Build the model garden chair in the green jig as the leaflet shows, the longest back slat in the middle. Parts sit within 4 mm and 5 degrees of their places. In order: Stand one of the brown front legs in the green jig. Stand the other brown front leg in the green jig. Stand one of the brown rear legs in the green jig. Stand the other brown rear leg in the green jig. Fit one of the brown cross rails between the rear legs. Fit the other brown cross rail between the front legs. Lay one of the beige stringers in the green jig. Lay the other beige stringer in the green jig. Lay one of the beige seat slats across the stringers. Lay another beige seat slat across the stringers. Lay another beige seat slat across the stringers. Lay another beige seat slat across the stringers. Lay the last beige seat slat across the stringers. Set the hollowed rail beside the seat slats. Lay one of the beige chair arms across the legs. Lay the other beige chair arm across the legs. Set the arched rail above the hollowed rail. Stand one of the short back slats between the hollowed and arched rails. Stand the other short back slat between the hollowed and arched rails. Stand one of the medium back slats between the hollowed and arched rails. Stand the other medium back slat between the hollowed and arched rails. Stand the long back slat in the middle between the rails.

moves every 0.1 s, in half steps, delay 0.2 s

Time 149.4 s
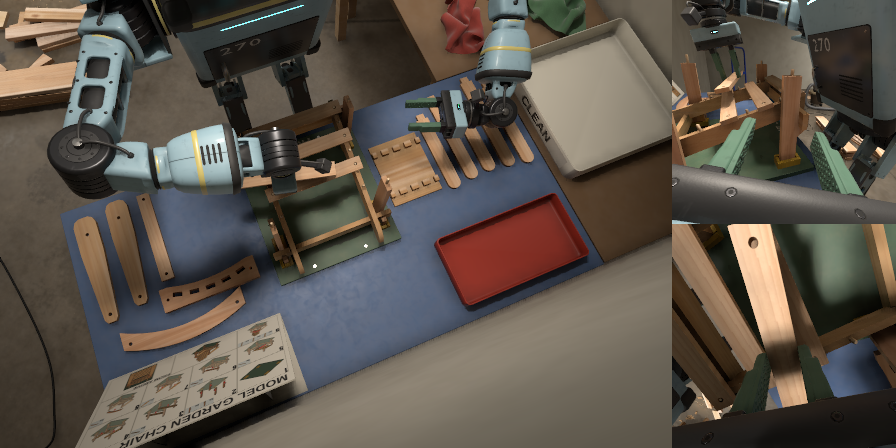C574 R484736346494597522520523405031e412671324 L554736385400501497497519598060e605700455

R525528523
R506520511
R499506502500500500500
R500500500
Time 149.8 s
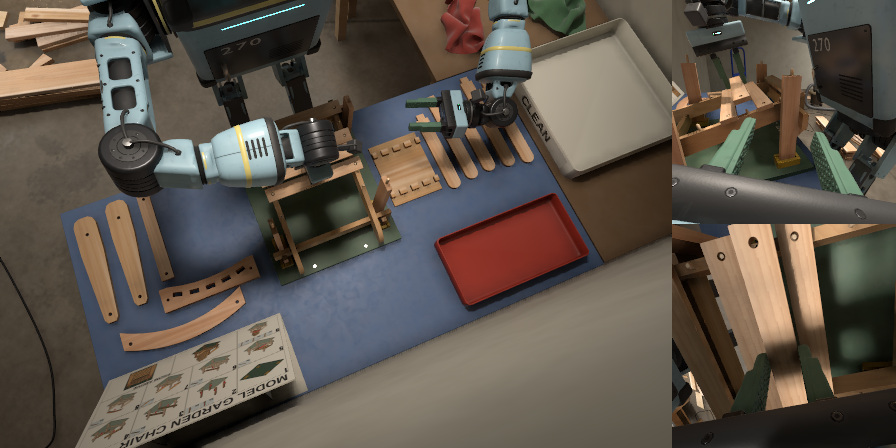C574 R496739353490596525536527411031e427675325 L555736385400501497497519598060e605700455

hold
R500502500
R499508502
R500516506
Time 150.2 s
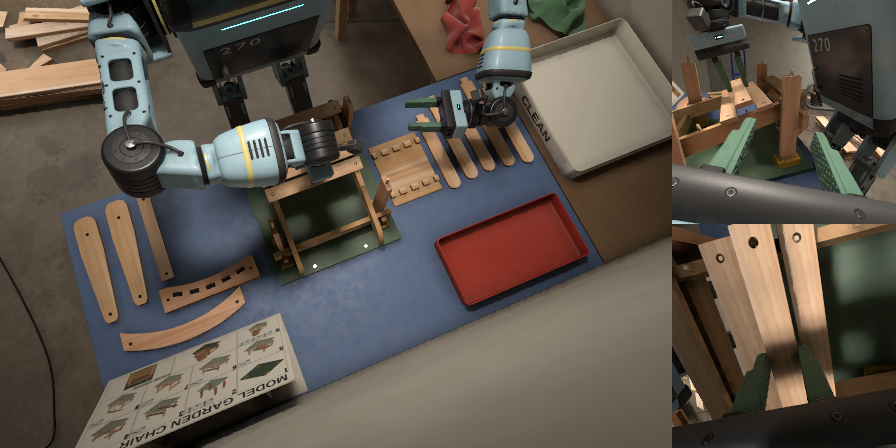C574 R496740354490596525536527411031e427675325 L555736385400501497497519598060e605700455

R499520508
R498518506
R499510502
hold
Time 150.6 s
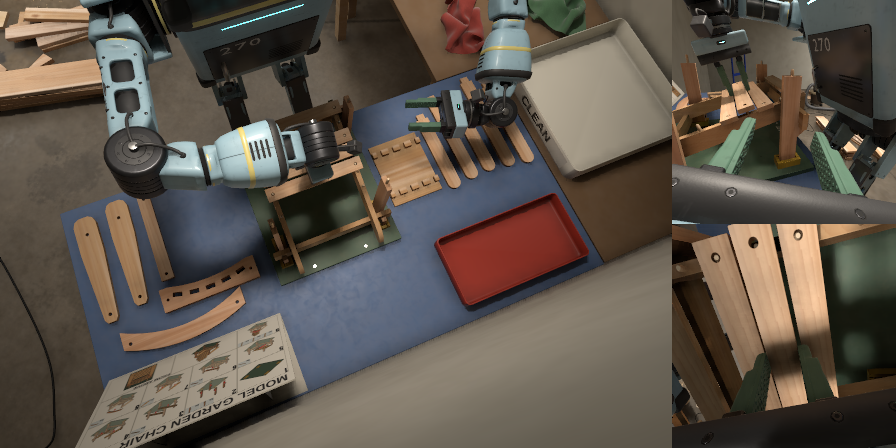C574 R496743355490596525536527411031e428677325 L554736385400501497497519598060e605700455

hold
R500500500500500500515
R500500500500500500506
hold
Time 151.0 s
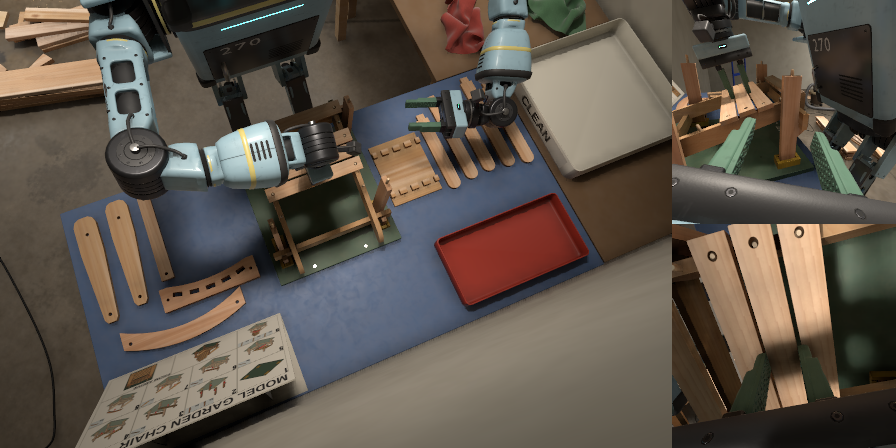C574 R496744355490596525536527411031e428677325 L554736385400501497497519598060e605700455

hold
R500498500
R500480494
R498462488500502500500
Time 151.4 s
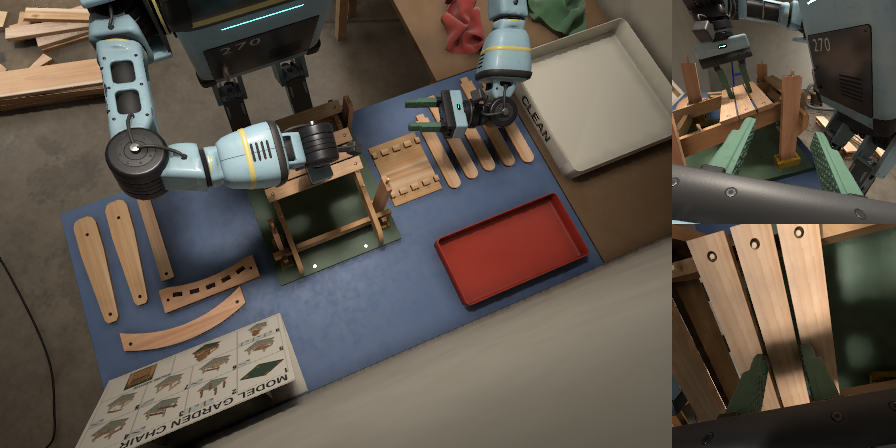C574 R496744355490596525536527411037e428677325 L554736385400501497497519598060e605700455

R480458481499506502500
R455468473497512503500
R426482465491528505500e424474490
R406498461488544508509e404474493
